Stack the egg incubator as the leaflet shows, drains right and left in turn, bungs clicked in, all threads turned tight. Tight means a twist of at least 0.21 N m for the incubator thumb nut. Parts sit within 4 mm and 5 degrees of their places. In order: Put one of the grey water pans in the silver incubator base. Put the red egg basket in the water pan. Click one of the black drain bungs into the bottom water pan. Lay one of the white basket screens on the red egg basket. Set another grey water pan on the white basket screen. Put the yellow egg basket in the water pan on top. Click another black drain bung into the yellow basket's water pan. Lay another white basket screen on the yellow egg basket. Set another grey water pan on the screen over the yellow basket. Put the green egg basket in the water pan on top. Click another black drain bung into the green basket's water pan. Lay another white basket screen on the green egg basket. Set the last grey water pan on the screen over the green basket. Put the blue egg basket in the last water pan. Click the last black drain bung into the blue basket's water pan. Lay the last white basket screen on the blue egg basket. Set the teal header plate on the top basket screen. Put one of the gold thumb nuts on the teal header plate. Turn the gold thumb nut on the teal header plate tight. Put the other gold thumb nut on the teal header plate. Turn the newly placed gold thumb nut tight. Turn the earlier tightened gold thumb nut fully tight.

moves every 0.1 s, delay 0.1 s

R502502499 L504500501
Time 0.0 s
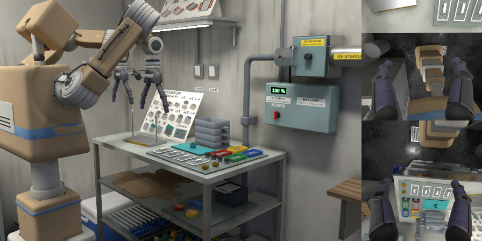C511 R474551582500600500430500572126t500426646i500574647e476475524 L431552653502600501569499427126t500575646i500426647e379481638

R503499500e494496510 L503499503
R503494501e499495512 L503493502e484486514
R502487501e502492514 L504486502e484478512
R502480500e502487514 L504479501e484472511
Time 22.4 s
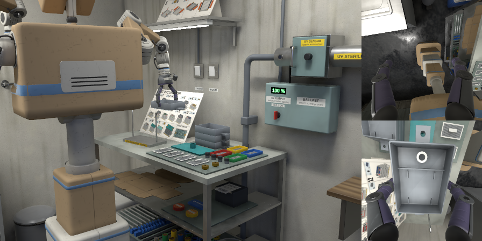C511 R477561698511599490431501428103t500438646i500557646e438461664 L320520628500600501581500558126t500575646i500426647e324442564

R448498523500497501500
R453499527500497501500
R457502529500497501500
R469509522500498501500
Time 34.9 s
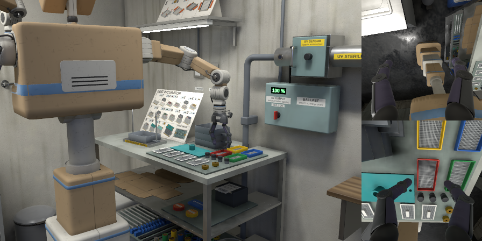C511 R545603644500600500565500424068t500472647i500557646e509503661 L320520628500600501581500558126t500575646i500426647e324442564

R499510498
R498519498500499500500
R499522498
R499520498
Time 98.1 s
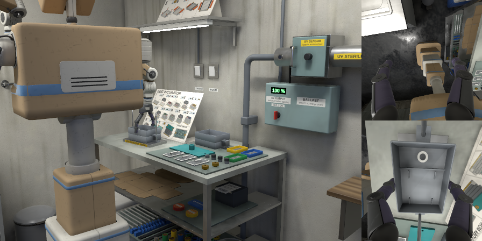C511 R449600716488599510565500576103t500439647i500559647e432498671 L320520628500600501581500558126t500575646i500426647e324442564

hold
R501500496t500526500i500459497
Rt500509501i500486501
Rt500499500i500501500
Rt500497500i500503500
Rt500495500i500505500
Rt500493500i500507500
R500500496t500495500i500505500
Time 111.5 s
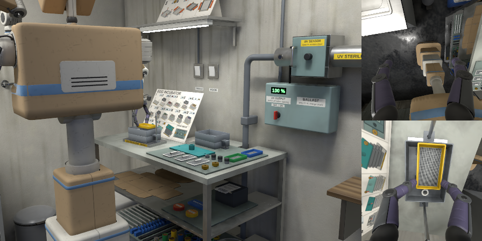C511 R448591721519597484436500423051t500482647i500549647e441495675 L320519628500600501581500558126t500575646i500426647e324442564

hold
R501501490 B501500500
R503501488 B503500500
R505501485 B507501500
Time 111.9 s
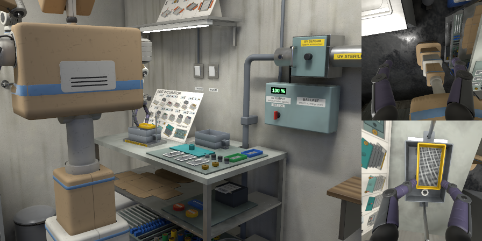C511 R448592721518597484436500423051t500482647i500549647e440495675 L320519628500600501581500558126t500575646i500426647e324442564

R506500483 B510501500
R507500483 B512501500
R508500482 B514501500
R509500482 B514501500
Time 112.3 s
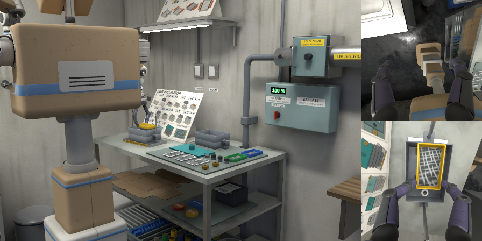C511 R448592720519597485436500423051t500482647i500549647e433492677 L317520632500600501581500558126t500575646i500426647e320442568

R508500484 B512501500
R507500486500500500500 B510501500
R505500488 B508500500
R503500491
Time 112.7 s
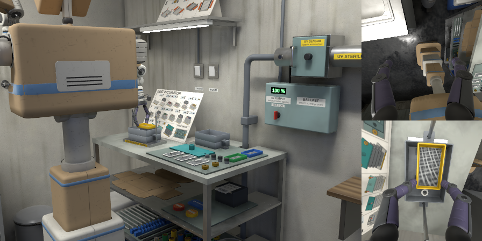C511 R448592720519597485436500423051t500482647i500549647e428491679 L314520635500600501581500558126t500575646i500426647e318442571

hold
R501500493
hold
hold
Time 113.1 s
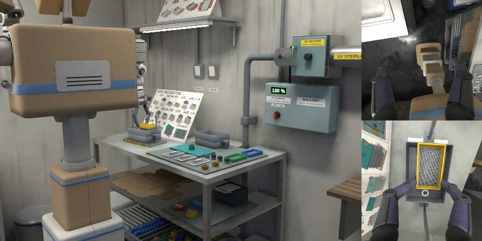C511 R448592720519597485436500423051t500482647i500549647e428490680 L314519635500600501581500558126t500575646i500426647e317442571

hold
hold
hold
R502505495500500500500
R503510496
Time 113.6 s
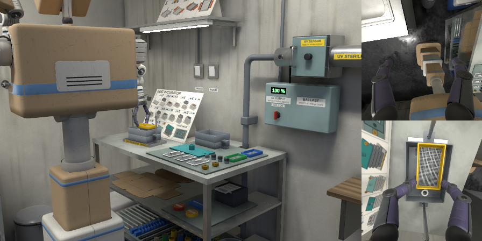C511 R448592721519597485436500423051t500482647i500549647e428491680 L314520635500600501581500558126t500575646i500426647e317442571

R503513495
R502512494500500500500
R501511493e511524504
R501508492e509524503
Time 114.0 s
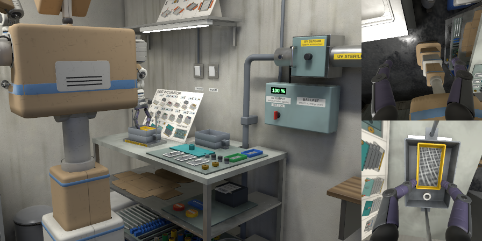C511 R449597721519597485436501423051t500482647i500549647e429496681 L314519636500600501581500558126t500575646i500426647e317442571

R500507492
R500505492
R500503493
hold
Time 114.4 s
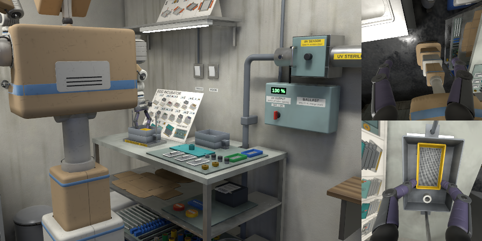C511 R449600721519597485436501423051t500482647i500549647e429499680 L314519635500600501581500558126t500575646i500426647e318442571

hold
hold
Rt500494500i500509500
Rt500495499i500511499
Rt500496499i500513499
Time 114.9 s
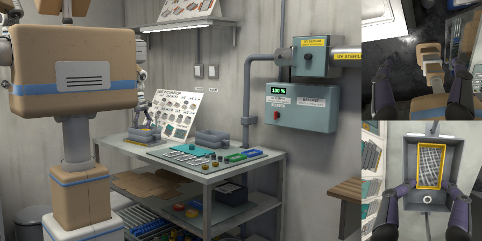C511 R449600721519597485436501423057t500480646i500554647e429499680 L314520635500600501581500558126t500575646i500426647e318442571

R501500493t500495499i500508499
Rt500493500i500505499
Rt500490502i500502499
Rt500491503i500500499
Rt500494503i500499499
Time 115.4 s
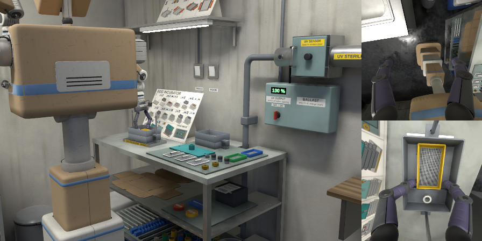C511 R449599721519597485436501423060t500478645i500555647e429499680 L314520635500600501581500558126t500575646i500426647e318442571

hold
Rt500497502
hold
Rt500501500i500502501
R501500494t500498499i500494500
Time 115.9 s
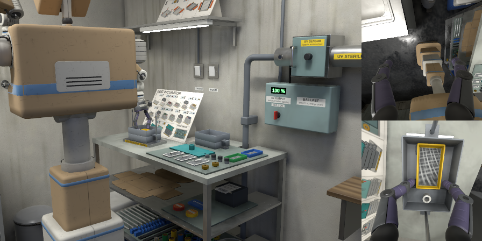C511 R449599721519597486436501423060t500477647i500554647e429499680 L314520635500600501581500558126t500575646i500426647e318442572

R501490493i500488500
R501476493i500489500
R500460493i500488500
R500450493i500488500
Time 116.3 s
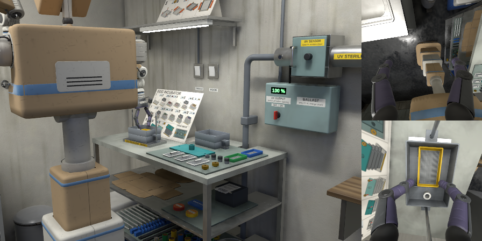C511 R449590721519597486436501423051t500475646i500543647e427492679 L314520636500600501581500558126t500575646i500426647e318442571

R501446492i500488500
R504447489i500488500
R516460477500499501500t500501500i500499500
R528476465501499503500t500505498i500494498
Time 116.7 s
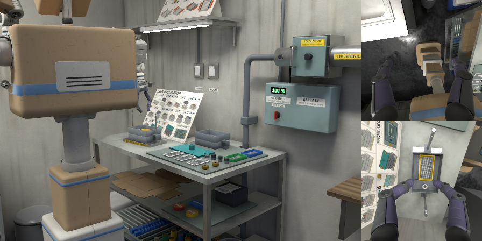C511 R452569718518598487436502423039t500475646i500530647e423477675 L314520636500600501581500558126t500575646i500426647e318442571

R535491458502499504500t500499500i500495500
R538499456503499504500t500499500i500495500
R540505454503499504500i500496501
R540508454502499504500t500503499i500496499
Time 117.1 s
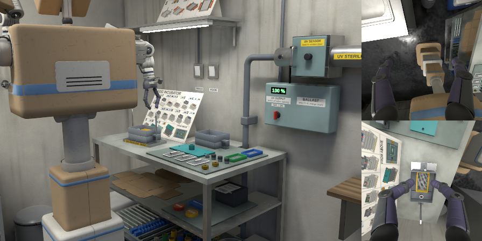C511 R467568701512599492437501422034t500476646i500526647e421475673 L314520635500600501581500558126t500575646i500426647e318442572

R539511456502499504500t500507498i500490497
R539514456503499504500t500499500i500499500
R538515456503498504500
R538516457503498504500
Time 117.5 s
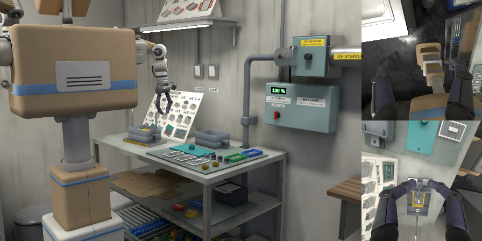C511 R482573684506600497438501421029t500477645i500522646e434478680 L314520636500600501581500558126t500575646i500426647e318442572

R538517457503499504500
R538517457503499504500
R539517456503499504500
R539516456503499504500
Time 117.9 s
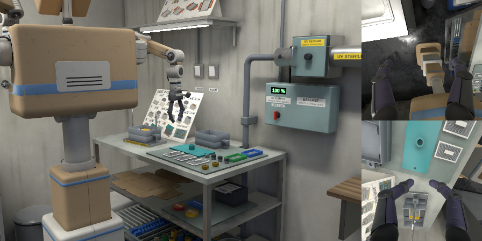C511 R498580667500600501440501420032t500475646i500524647e461485684 L314520636500600501581500558126t500575646i500426647e318442571

R539516456503498504500e558507492
R538517457503498504500e558504484
R537517457503499504500e552509480
R537517457503499504500e547515475
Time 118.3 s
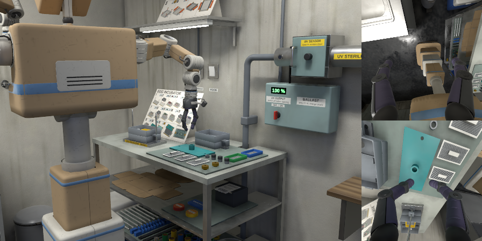C511 R514588650493600505441500419032t500475646i500524647e492490676 L314519635500600501581500558126t500575646i500426647e317442572

R537517457503499504500
R538517457503499504500
R538518458503499503500
R535519461503500503500
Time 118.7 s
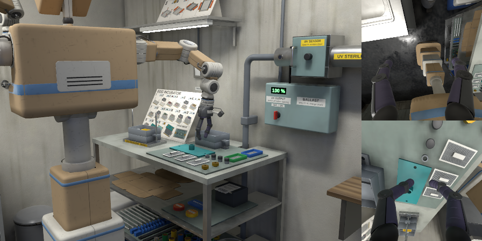C511 R527594635487599509443500418032t500475646i500524647e510496662 L314519635500600501581500558126t500575646i500426647e317442572

R527520470502500502500
R519520480502500501500
R510514490501499500500
hold
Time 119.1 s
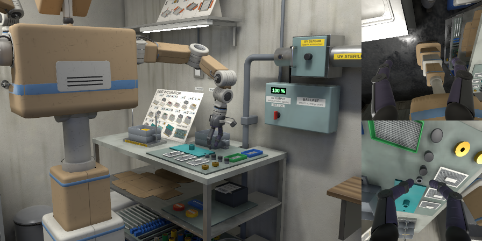C511 R537602624484598512443500418032t500475646i500524647e522502643 L314520635500600501581500558126t500575646i500426647e317442572

hold
hold
R502510498
R502519497499501500500
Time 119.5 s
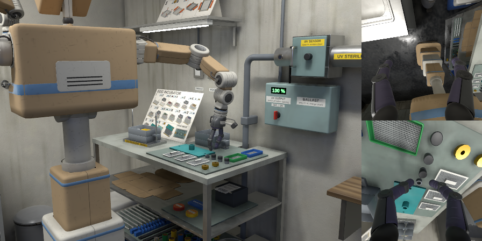C511 R537603624484598511444500417032t500475646i500524647e522503642 L314520636500600501581500558126t500575646i500426647e317442572

R501521498
R501518498
R501511499
R501505499500500499500
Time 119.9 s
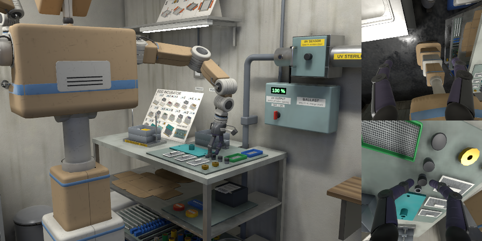C511 R537610624484598511443500418032t500475646i500524647e523505640 L314520635500600501581500558126t500575646i500426647e317442572

hold
hold
Rt500504500i500495500
hold
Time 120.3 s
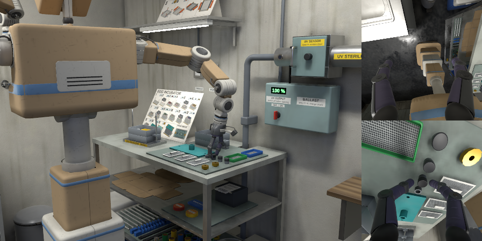C511 R537611624485598511443500418031t500476646i500523647e523505640 L314520635500600501581500558126t500575646i500426647e317442572

Rt500504500i500495500
Rt500504500i500495500
Rt500504500i500495500
Rt500504500i500495500
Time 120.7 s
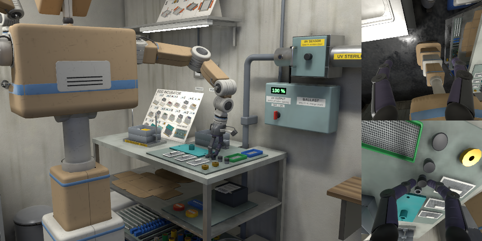C511 R537611624485598510443500418020t500481646i500518647e523505640 L314520635500600501581500558126t500575646i500426647e317442572

Rt500504501i500501500
Rt500502499i500495498
Rt500507497i500486494
Rt500512494i500477490
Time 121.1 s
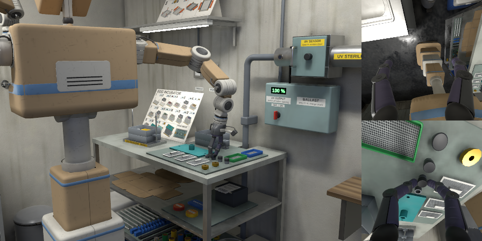C511 R537611624485598510443500418018t500483646i500517647e523505640 L314520635500600501581500558126t500575646i500426647e317442572

R501499499t500514494i500476490
R500489499
R499478501i500478491
R493471508
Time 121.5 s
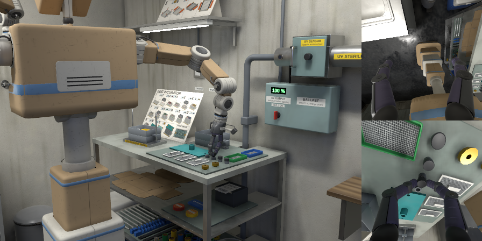C511 R537606624485598511443500418016t500483645i500516646e522503643 L314520635500600501581500558126t500575646i500426647e317442572

R485467516
R476469526501501501500
R470472532
R466475535500501501500
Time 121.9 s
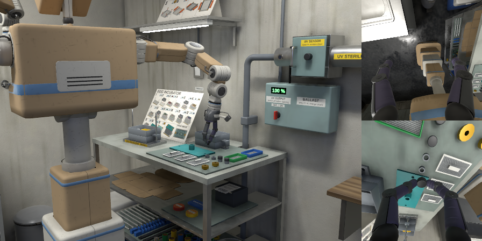C511 R528593634485598511442500418016t500483645i500516646e514497657 L314520635500600501581500558126t500575646i500426647e317442572

R466475535500501501500e454470545
R466475535500501501500e452460538
R467474536501502501500e451452530
R468474535e446457527
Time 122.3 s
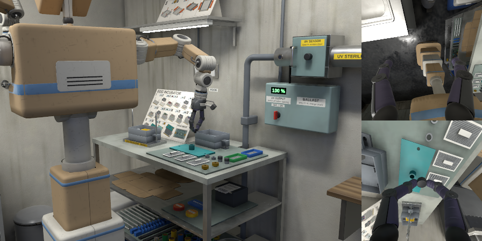C511 R513583650486598511441500419016t500483645i500516646e499484671 L314520635500600501581500558126t500575646i500426647e317442572

R468474534500501501500
R468475534500501501500
R467475534
R467475535500501501500
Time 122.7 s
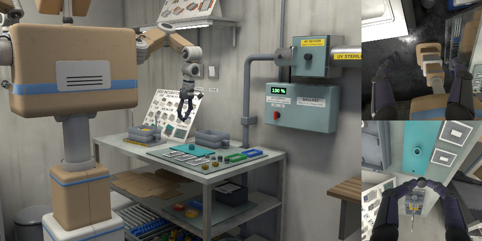C511 R500572666486598511439500420016t500483645i500516646e478471677 L314520636500600501581500558126t500575646i500426647e317442572

R467477534500501501500
R465481536
R465486537501501500500
R464493539
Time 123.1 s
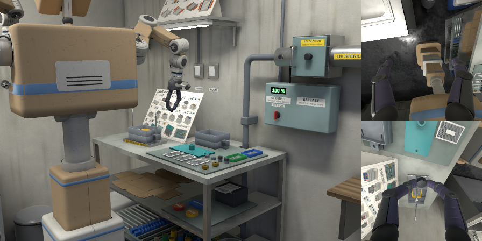C511 R485564681486598512438500421016t500483645i500516646e456464678 L314520635500600501581500558126t500575646i500426647e317442572

R464499538500501500500
R463502538500501501500
R462503537501502501500
R460503536
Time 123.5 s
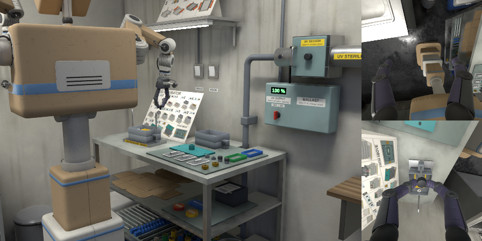C511 R469564698486598511437500422016t500483645i500516646e440464676 L314520636500600501581500558126t500575646i500426647e317442572

R459502535501501500500e468507493
R460500534501501500500e474508494
R459500535501501500500e475513496
R459502534500502500500
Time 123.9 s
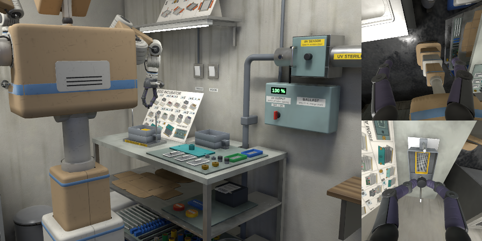C511 R452565714486598512436500423016t500483645i500516646e429466673 L314519635500600501581500558126t500575646i500426647e317442571

R462507531
R472523522
R485541510
R496552502
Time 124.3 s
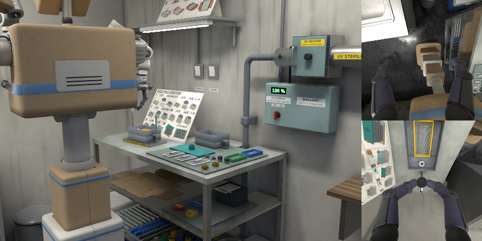C511 R439574724486598511435500424016t500483645i500516646e425475675 L314520635500600501581500558126t500575646i500426647e317442571

R501552498
R502546496
R503534496
R502518496
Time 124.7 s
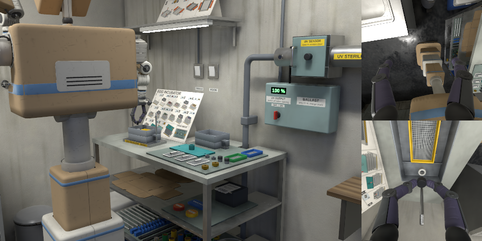C511 R439593725486598512435500424016t500483645i500516646e427488679 L314520636500600501581500558126t500575646i500426647e317442571

R501506496
hold
hold
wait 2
R502499496
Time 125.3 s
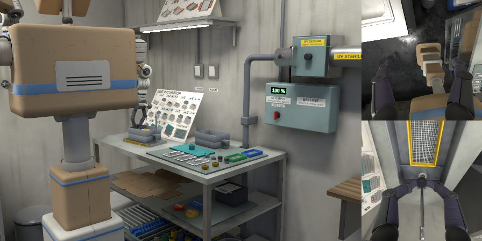C511 R439595725486598512435500424016t500483645i500516646e427490679 L314520636500600501581500558126t500575646i500426647e317442571

hold
hold
hold
R499502495
R499504495
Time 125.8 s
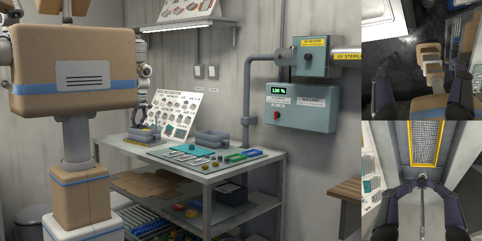C511 R439595725486598512435500424016t500483645i500516646e427490679 L314520635500600501581500558126t500575646i500426647e317442571

R499505495
R500504496
R500505496
R500505496
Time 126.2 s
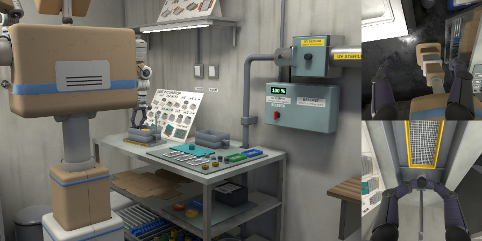C511 R439597724486598512435500424016t500483645i500516646e426491679 L314519635500600501581500558126t500575646i500426647e317442571

R500504496
hold
hold
Rt500522490i500468484
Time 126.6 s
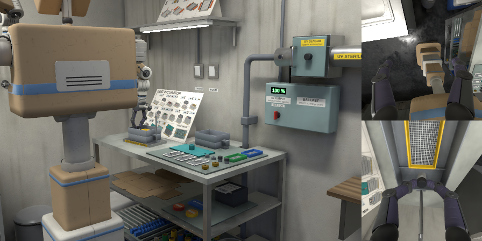C511 R439597724486598512435500424016t500484645i500516646e427491679 L314520635500600501581500558126t500575646i500426647e318442572

Rt500528484i500460475
R500504496t500529484i500459474
R500505496i500458474
R501506495
R501506495
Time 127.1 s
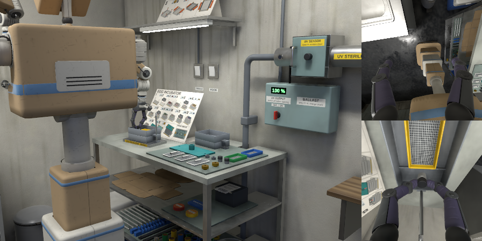C511 R439597724486598513435500424014t500485644i500516646e427492679 L314520635500600501581500558126t500575646i500426647e318442572

R500507495e500517502
R500507495e499519501
hold
hold
